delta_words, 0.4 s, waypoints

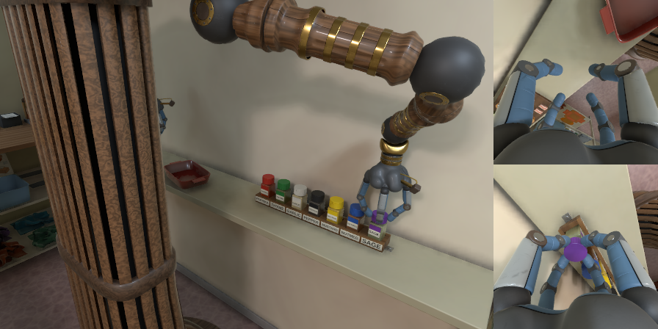R 432 557 927, 0 100 0, -90 0 44, 40, tips 0 -28 178, 27 -1 177, 1 31 178, -32 1 178. L -464 497 1591, 0 100 0, 76 0 -65, 75, tips 0 47 179, 47 0 179, 0 -47 179, -47 0 179. Base. Camera 1531, 0 39 92, 100 -1 0

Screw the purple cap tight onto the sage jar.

R left 1 down 1 near 1 cw 46 close 15t500517491i477501487m499474487r525499488 L right 1 tipright 1t500500500i500500500m500500500r500500500 B500501500
